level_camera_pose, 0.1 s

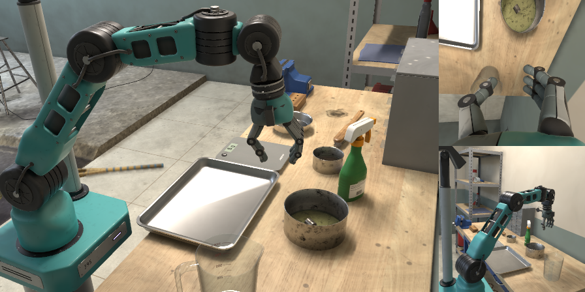R 100 413 741, 17 99 -3, 97 -17 -17, 41, tips 0 -31 122, 19 25 123, 0 25 123, -19 25 123. Camera 704, -2 47 88, 100 4 0
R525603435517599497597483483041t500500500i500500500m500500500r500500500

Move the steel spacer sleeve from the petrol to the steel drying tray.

R535611440519598498592482464037t500505500
